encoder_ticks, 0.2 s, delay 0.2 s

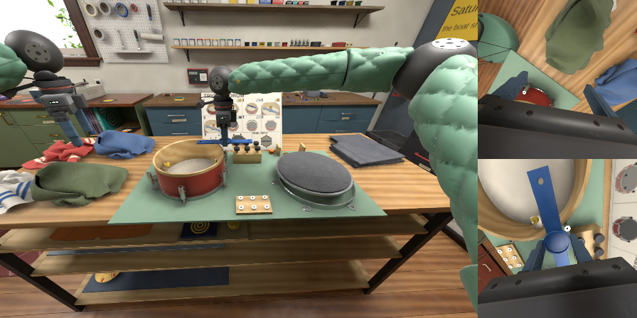R joints 115 21 -102 99 -68 84 -19, 720 68 148, 0 0 -100, 100 5 0, 49. L joints 117 77 -92 115 106 -109 -20, 600 495 220, 0 0 -100, 87 50 -1, 110. Torso joints 482. Base. Head 1 32. Camera 150 6 423, 84 1 -54, 2 -100 0
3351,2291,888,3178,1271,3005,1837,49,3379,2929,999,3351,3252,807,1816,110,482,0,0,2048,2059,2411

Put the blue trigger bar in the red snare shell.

3351,2199,910,3161,1283,2992,1912,39,3380,2928,999,3351,3252,806,1817,110,481,0,0,2048,2061,2411
